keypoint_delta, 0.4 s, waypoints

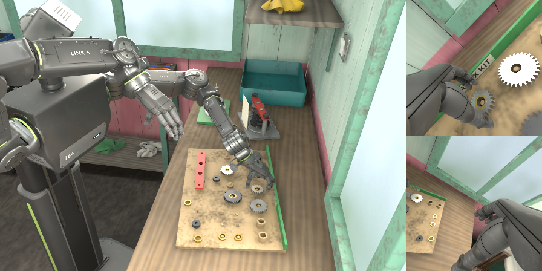R -100 466 700, 0 100 0, 89 0 -46, 81, tips 13 -10 103, 18 89 104, 3 90 105, -11 90 102, -24 88 86. L 201 841 877, 0 100 0, -99 0 17, 60, tips 13 -3 106, 20 -76 106, 5 -76 106, -8 -34 56, -18 -33 50. Base. Camera 883, 0 57 82, 100 0 0

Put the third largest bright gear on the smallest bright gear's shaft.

R500500499500500501500500501 L500510500519501498483501504t500485499i499512500m500512499r500500499l501500499 B500500500
